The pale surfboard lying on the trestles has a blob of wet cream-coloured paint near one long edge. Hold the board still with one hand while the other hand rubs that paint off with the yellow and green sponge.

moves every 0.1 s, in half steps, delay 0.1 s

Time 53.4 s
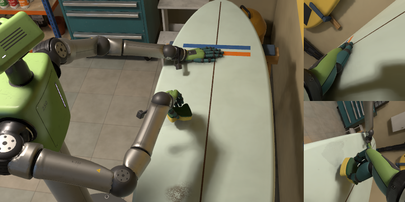C547 R497779494539592507482500598034t516516626i521566626m504565626r487564622l472558609e452734390 L538810594545589507412546487028t549394574i527356596m504346601r482355597l461377585e413756584

R571502419498514501500 Li500502502m501506506
R573500418500516500500 Lt500501501
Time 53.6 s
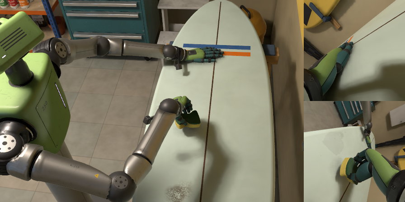C547 R505780485539592504488500599034t516516626i521566626m504565626r487564622l472558609e451734386 L538810594545589507412546487028t550394574i526356596m504346601r482355597l461377585e413756584

R571502419500516500500 Lt501501501i500502503
R571502419500514500500
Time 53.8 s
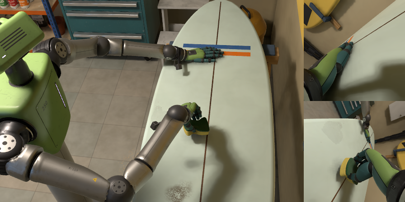C547 R513780475539592502494500600034t516516626i521566626m504565626r487564622l472558609e450734382 L538810594545589507412546487028t550394574i527356596m504346602r482355597l461377585e413756584

R571502419499514498500e497490481 Lt500500501
R573500415499516498500
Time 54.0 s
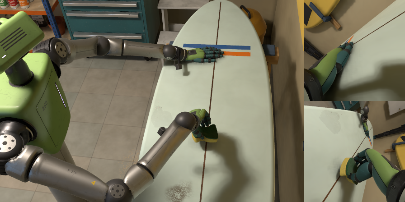C547 R520780467539592500499500600034t516516626i521566626m504565626r487564622l472558609e450734379 L538810594545589507412546487028t551395574i527356596m505346602r483355597l461377585e413756584

R573500418498516501500 Lt501501501i500502502r500504504
R573500418498514501500
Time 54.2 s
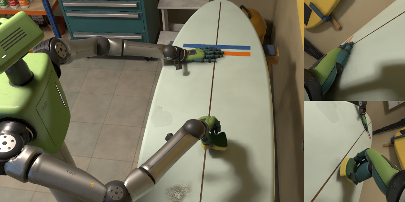C547 R528780457539592498505500600034t516516626i521566626m504565626r487564622l472558609e449732378 L538810594545589507412546487028t551395575i527356596m504346602r482355597l461377585e413756584

R572500421500514500500 Li500502501m501506507r500504505
R571506419499516498500 Lt503502501
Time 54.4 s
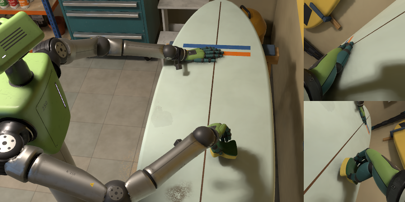C547 R536780448538592495511501599034t516516626i521566626m504565626r487564622l472558609e450732378 L538810594545589507412546487028t551395575i527356596m505347602r483355597l461377585e413756584

R570516420499516498500 Lt502502501i499503502m500506507r500504505
R554532440500510500500 Lt502501501i499503503m500506506
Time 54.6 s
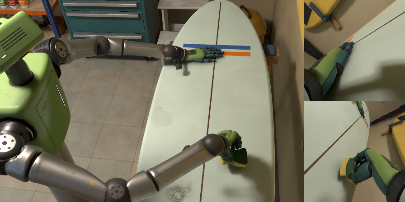C547 R544780439538592493517501599034t516516626i521566626m504565626r487564622l472558609e451731380 L538810594545589507412546487029t551395575i527356596m505346602r483355597l461377585e413756584

R531550467 Lt503501500i499501502
R514550486 Lt502501500i499501501r500504504
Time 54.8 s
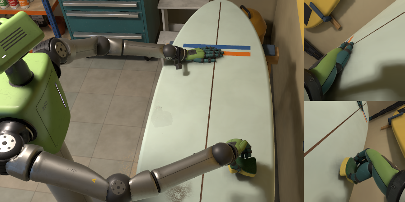C547 R550783432537592492521500598034t516516626i521566626m504565626r487564622l472558609e452731384 L538809594545589507412546487028t551395575i527357596m505347602r483355598l461377585e413756584

R507534496 Lt501501500i500502502
R503518501 Li499503503m499506506
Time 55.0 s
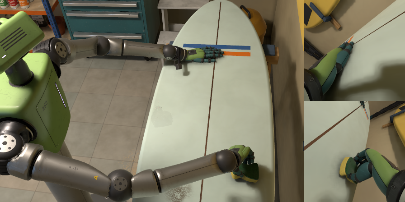C547 R552789430537592492521500598034t516516626i521566626m504565626r487564622l472558609e452733388 L538810594545589507412546487028t552395574i527356596m505347602r483355598l461377585e413756584

Li500501502
Lt501500500r499504504
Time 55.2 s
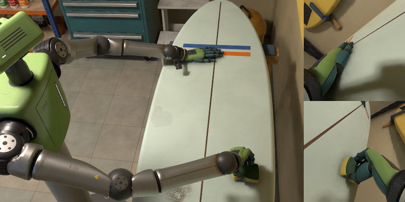C547 R552790430538592492521500598034t516516626i521566626m504565626r487564622l472558609e452734389 L538810594545589506412546487028t551395574i527357596m505347602r483355597l461377585e413756584

Li499502503
Li499503504m499506507
